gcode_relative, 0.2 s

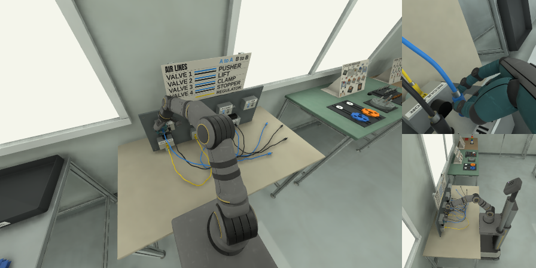R 592 110 223, 37 -21 -90, -4 97 -24, 6, tips 14 31 103, 24 51 106, 0 48 105. Base. Camera 9 128 759, 64 -28 -72, -40 -92 0

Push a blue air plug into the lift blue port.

G91 G1 X-3.9 Y2.2 Z0.8 A0.0 B0.2 C-1.0 S0.0
